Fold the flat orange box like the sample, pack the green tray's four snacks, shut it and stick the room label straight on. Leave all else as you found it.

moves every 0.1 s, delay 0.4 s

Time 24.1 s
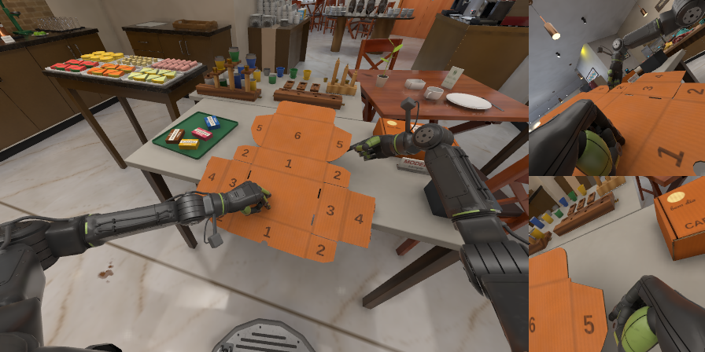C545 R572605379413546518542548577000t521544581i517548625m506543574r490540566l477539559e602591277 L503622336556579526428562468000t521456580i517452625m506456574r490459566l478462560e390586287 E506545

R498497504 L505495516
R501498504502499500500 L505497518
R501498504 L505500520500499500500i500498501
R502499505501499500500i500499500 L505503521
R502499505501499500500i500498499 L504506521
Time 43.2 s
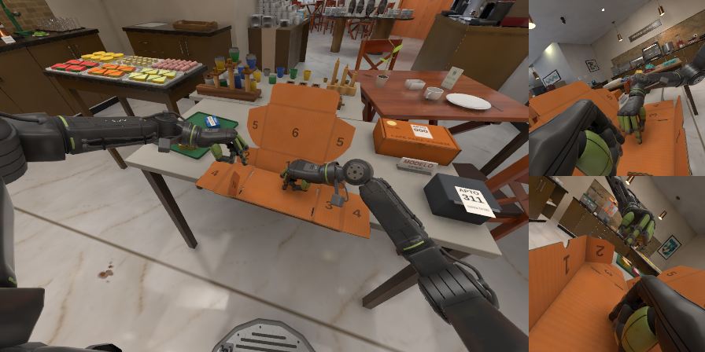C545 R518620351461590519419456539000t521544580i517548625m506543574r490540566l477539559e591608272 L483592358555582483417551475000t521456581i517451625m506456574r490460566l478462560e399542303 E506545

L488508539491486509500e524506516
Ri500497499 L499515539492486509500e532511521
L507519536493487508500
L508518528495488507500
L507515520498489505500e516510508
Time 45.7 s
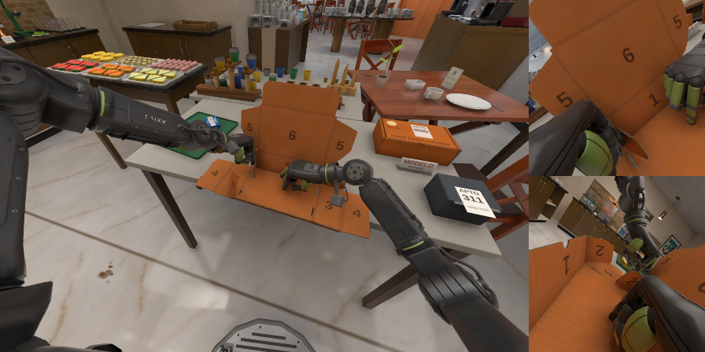C545 R518620351461590519419456539000t521544580i517548625m506543574r490540566l477539559e590608272 L494607371528595511441527424000t521457581i518455623m506456574r490460566l478462560e420525308 E506545

Ri501494498 L494478489i499497501
Ri501494498 L487461486i499497501
L487452490i499497501
Ri501495498 L486457494501504500500i500499500e484475478
L482471495502508501500i500501500e474492483
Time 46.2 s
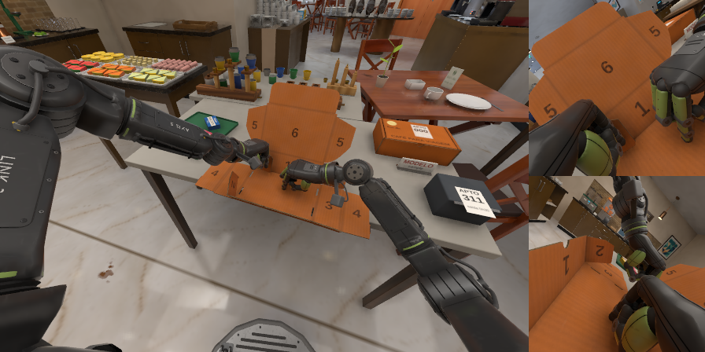C545 R517620351461590519419456539000t521544580i517548625m506543574r490540566l477539559e590608271 L502609371527594520443532425000t521456581i518454624m506456574r490460566l478462560e424524309 E506545

Ri501496499 L479482495503510501500e471501486
Ri501495498 L483487496503509501500e479501489
L492494498
Ri500496499
Ri501494498 L501499500
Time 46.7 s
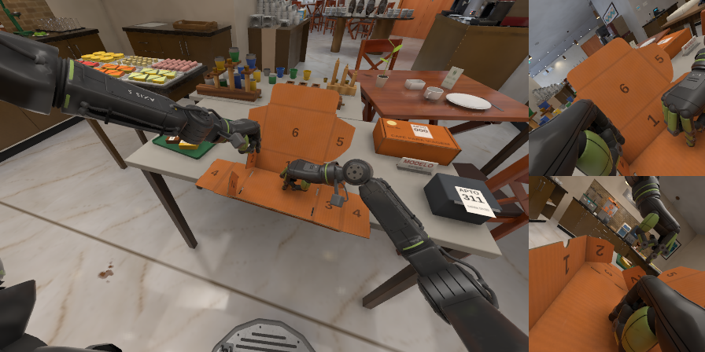C545 R517620351461590519419456539000t521544580i517547624m506543574r490540566l477539559e590608272 L493589367528594520437533430000t521456581i517451625m506456574r490460566l478462560e413514299 E506545

Ri501495498
R502498498i500496499 L504500498500504500500
R505478496i500497499 L510502494500511502500
R509459495 L514503490500517503500
R513451491i500502501 L516502489500519504500
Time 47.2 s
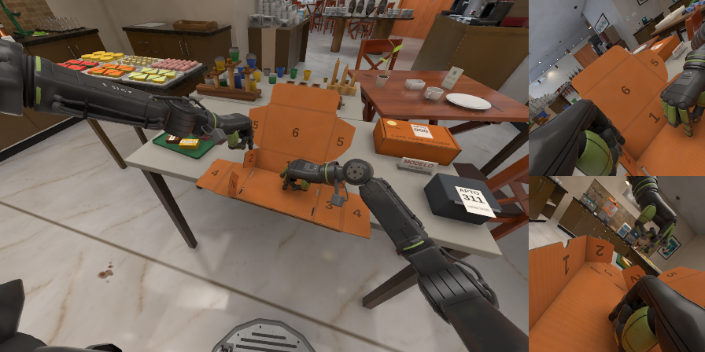C545 R518620351461590519419456539000t521544580i517548624m506543574r490540566l477539559e590608272 L490587366528594520433534434000t521456581i517452625m506456574r490460566l478462560e411513298 E506545

R518455485501502502500i500502501 L516502489500518504500
R525460480503506504500i500502501 L516503489500518504500
R529467475503508506500 L516503489500518503500
R530472471504509507500 L516503490500518503500e510511512
R529480466504509507500 L516505491500518503500e509515513
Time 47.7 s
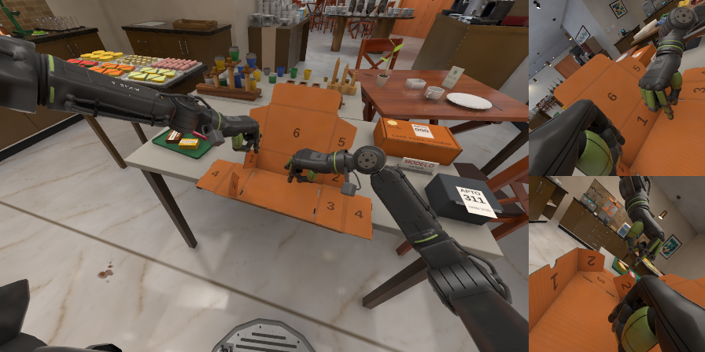C545 R522604348462591519418458540000t521544580i518546624m506543574r490540566l477539559e597601272 L496589361527595513417530453000t521456581i517452625m506456574r490460566l478462560e416514300 E506545

R528490460504509507500 L514508491500518503500e510518514
R525497457504509507500 L512511492500518503500e511520514
R523500456504509507500 L510513494500517503500e512521514
R518504458503507507500e519491432 L508514495501517503500e512522513
R509511461503504507500e506498436 L505514496501516503500e511522512
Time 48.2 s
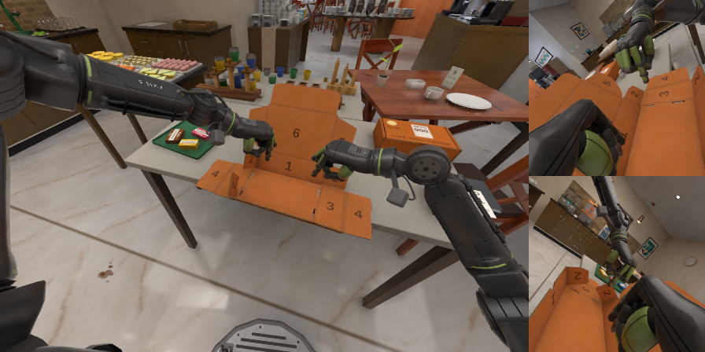C545 R537590333456584532431446548000t521544580i518547624m506543574r490540566l477539559e612602251 L505592356524597504404524483000t521456581i517452625m506456574r490460566l478462560e422519306 E506545

R502517463504502508500e483520440 L503514498500515503500e512522511
R497523463504501510500e464534438 L503515498500515503500e516521510
R493527464504501512500e456531438 L504517497500516503500
R494520476e468517458 L504517497500511502500
R498508491501500503500e487506485 L504518497500504501500e505518505
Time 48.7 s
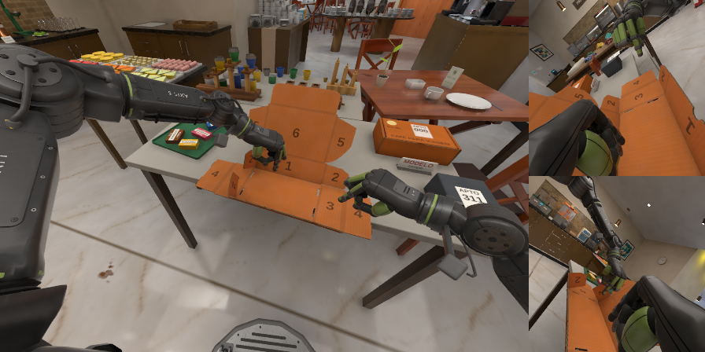C545 R545592311450575543445434552000t521544580i518547624m506543574r490540566l477539559e615603216 L509599353518598498403518514000t521456581i517452625m506456574r490460566l478462560e428531313 E506545

Re498501499 L503518498
L502518498
L501510498
hold
hold
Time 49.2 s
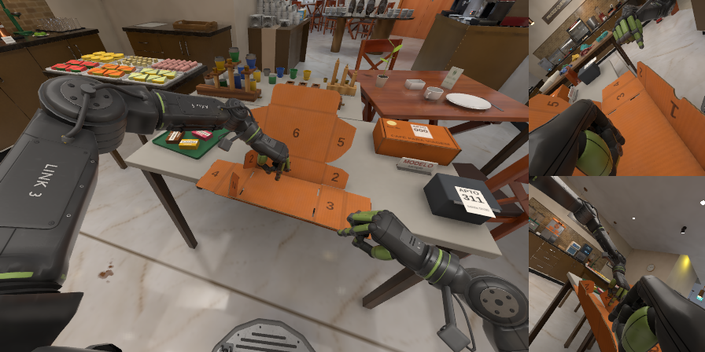C545 R543600299441565548456424548000t521544580i518547624m506543574r490540566l477539559e602611199 L511609352513599495406514532000t521456581i517452625m506456574r490460566l478462560e434540317 E506545

hold
hold
L500499500
R498506498499502499500 L500503499
R497521497499505497500 L501512497
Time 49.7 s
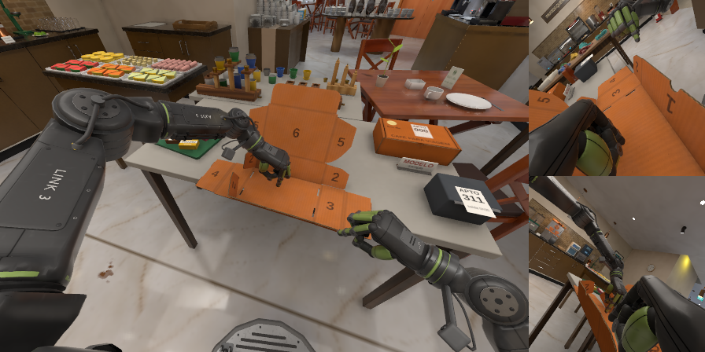C545 R543600300441565548456425548000t521544580i518547624m506543574r490540566l477539559e602611199 L512613352513599495406514532000t521456581i517452625m506456574r490460566l478462560e434542317 E506545

R497531501499507495500 L500518496
R499532511499508495500 L500519497
R504520523498506496500 L499514499
R512498537496501498500 Li500499500
R514483544495498499500
R505483543494497500500 Li500498501
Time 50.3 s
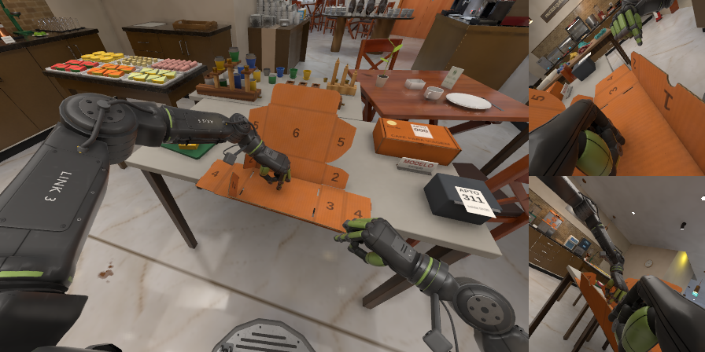C545 R542610300448569551456428553000t521544580i518547624m506543574r490540566l477539559e598613196 L513618351514599495406515532000t521456581i517453624m506456574r490460566l478462560e435545318 E506545

R492489536493496500500i499502501e505503554 Li499497501
R481494528493496500500i499503501 L496513500
R474499521493497501500
R470503515494497501500i499503501
R468506509494497500500 Li499496502
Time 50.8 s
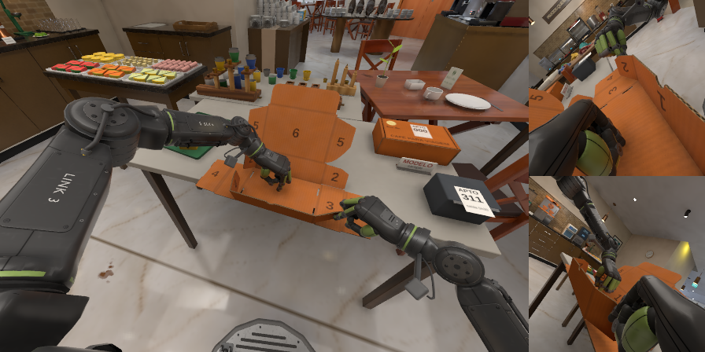C545 R546609320450574544454434559000t521544580i518546624m506543574r490540566l477539559e605615222 L513618352515599495406515532000t521456581i518455623m506456574r490460566l478462560e434545318 E506545

R469507502494497500500i499502501 Li499495502
R473508497495498501500 Li499496501
R479508494 Li499495501
R489500499499499500500
R502483510
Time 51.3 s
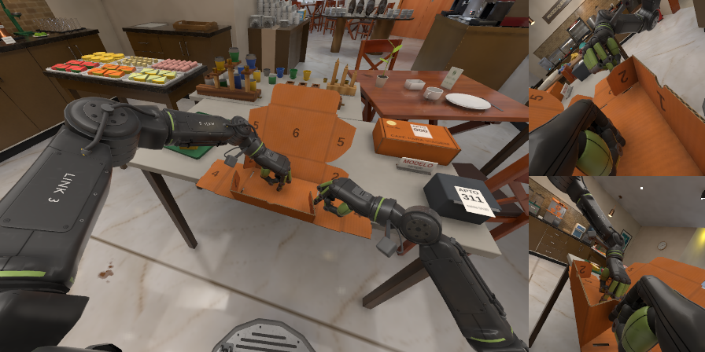C545 R532610328447579532450441563000t521544580i517548625m506543574r490540566l477539559e600618238 L513618351515599495406515532000t521456581i518455624m506456574r490460566l478462560e435545318 E506545

R511466516 Li499497502
R513453511 Li499495502
R518457507498502500500i500501500e510483521 Li499497501
R530475507493508500500 Li500498501
R540490509489512500500 Li499497501
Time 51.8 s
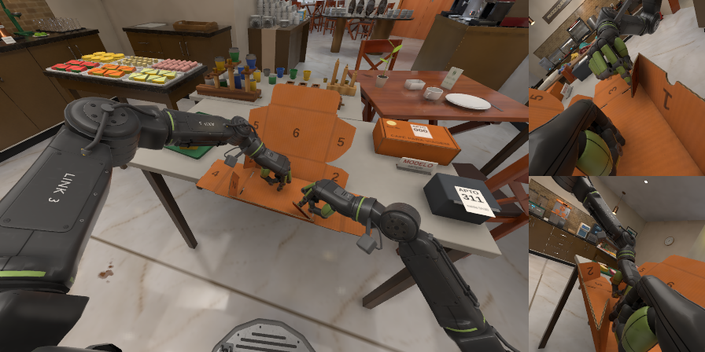C545 R527607329446579528449443564000t521544580i517548624m506543574r490540566l477539559e599617245 L513618352515599495406515532000t521456581i518454623m506456574r490460566l478462560e435545318 E506545

R544495509488513500500i500502501 Li500499501
R544495509488514500500i500502501 Li500501500
R544496510488514499500
R542498513488514499500 Li500498500
R538503518488513499500
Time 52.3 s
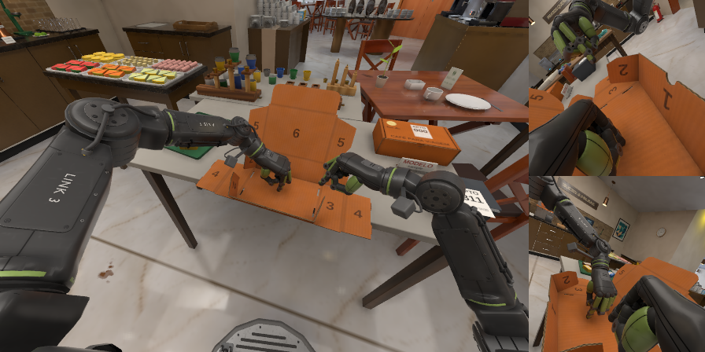C545 R543593332449582525458451576000t521544580i518546624m506543574r490540566l477539559e607609249 L513618351515599495406515532000t521456581i518454624m506456574r490460566l478462560e435546318 E506545

R532509525488513499500
R524516532488514499500 Li499494501
R518522535488514499500
R516525534488514499500 Li498493502
R512530530488513499500
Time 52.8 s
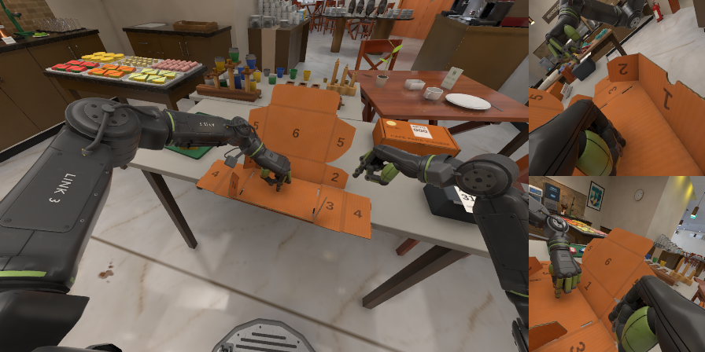C545 R566593339455587518480470593000t521544580i518548625m506543574r490540566l477539559e613601250 L513618352515599495406515532000t521457581i518456623m506456574r490460566l478462560e435546318 E506545

R506536524489512499500 Li498493502
R493534519492510499500
R474522516 Li498492502
R465504504500501498500
R470487481501500494500 Li498491502
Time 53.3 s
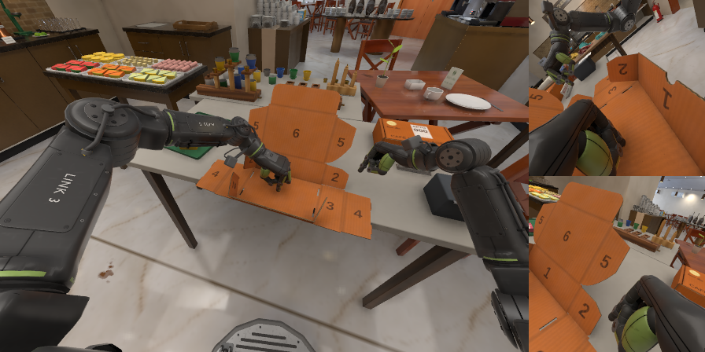C545 R576607355459591508504492600000t521544580i518548625m506543574r490540566l477539559e608600261 L513618351514599495406515532000t521457581i518455623m506456574r490460566l478462560e435546318 E506545

R475479468504501491500 Li499494502
R473481470507501490500 Li498494502
R468488479508500490500
R465495489508500490500 Li498493502
R465501497507501490500i499499499 Li498492502
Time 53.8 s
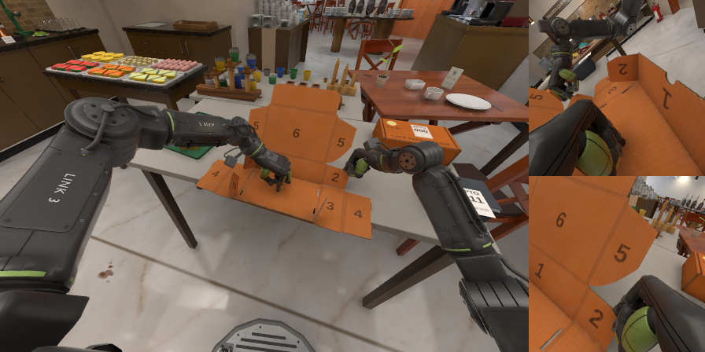C545 R564611354465593508511496599000t521544580i518549625m506543574r490540566l477539559e604603263 L513618351515599495406515532000t521457581i518454624m506456574r490460566l478462560e435546318 E506545

R465506505507502491500 Li498492502
R467509511507502491500i500499500
R473510517507502492500
R481509519506501494500i500499500
R489509518503501497500i500499500
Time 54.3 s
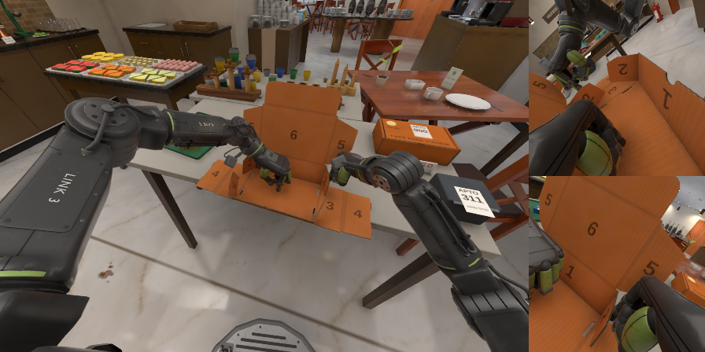C545 R548607348484596522510479597000t521544580i517547624m506543574r490540566l477539559e597606267 L513618351514599495406515532000t521456581i518454624m506456574r490460566l478462560e435546318 E506545

R495500508501500499500i499501500
R497483491
R499466482
R502454484
R508454484501497499500i499502501
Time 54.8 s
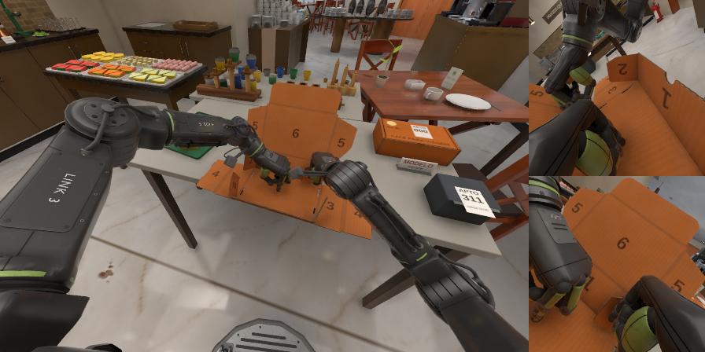C545 R537612356495595531510469595000t521544580i517546624m506543574r490540566l477539559e589608273 L513618351515599495406515532000t521456581i518454624m506456574r490460566l478462560e435546318 E506545

R514463479502490497500i500502501 Li498492503
R515477479503488496500
R509489488i500501500 Li498490503
R503498497500498500500 Li498493502
Li498491503
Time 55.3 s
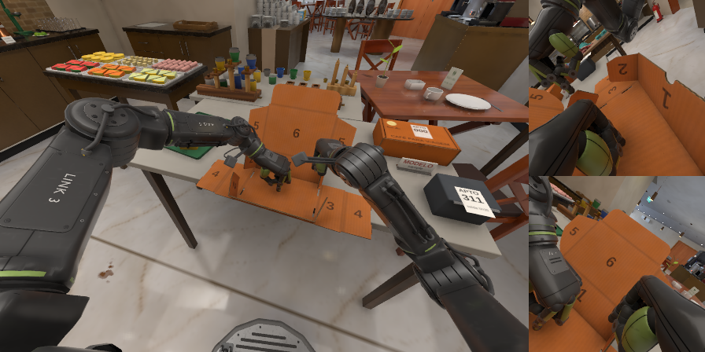C545 R539593348494594533506467594000t521544580i517546624m506543574r490540566l477539559e593602276 L513618351515599495406516532000t521456581i517454624m506456574r490460566l478462560e435546318 E506545

Li498492502
Ri500502501
Li498490503
R501500502 Li498489503
hold
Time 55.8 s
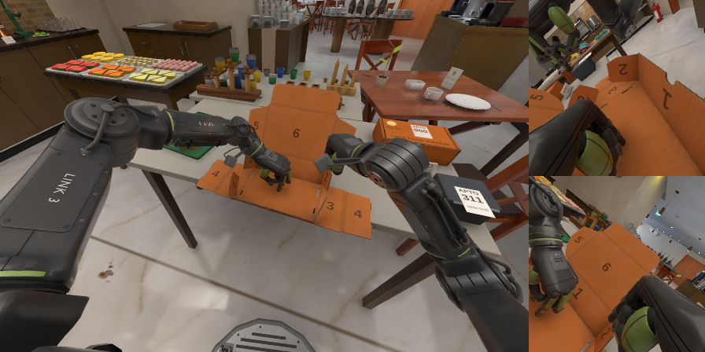C545 R542588343494594534496465594000t521544580i518546624m506543574r490540566l477539559e596601274 L513618351515599495406515532000t521456581i517453624m506456574r490460566l478462560e435546318 E506545

hold
R500501501
hold
Ri499501500
Rt500500506i499508502m500500503 Li498489503
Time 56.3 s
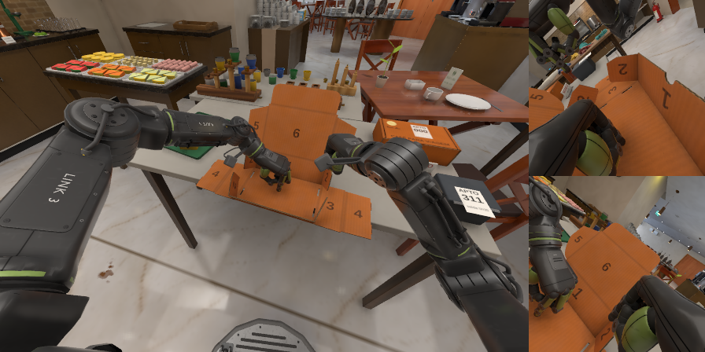C545 R542589344494594534496466594000t521544580i518548624m506543574r490540566l477539559e596601274 L513618351515599495406515532000t521456581i517453624m506456574r490460566l478462560e435546318 E506545

Rt499493527i499526505m499503520
Rt496470543i502545504m499524542l501500500
Rt495452536i505549498m500547544
Rt496451517i505531497m501558530
Rt498470502i505518496m501537510l501500500
Rt499486498m501521501
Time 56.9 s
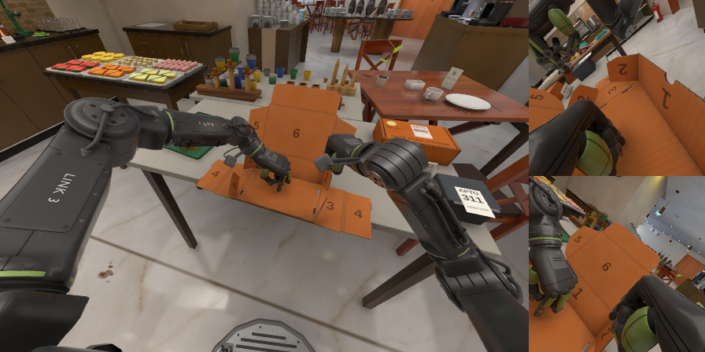C545 R542589344494594534496465594000t520542597i517561628m505544587r490540566l477539559e596601274 L513618352515599495406515532000t521456581i517453624m506456574r490460566l478462560e435546318 E506545

Ri502504499
hold
hold
R502500503498493497500t500508501i500496501m500496499
R504501505497485495500t500517502i500488501m500488500
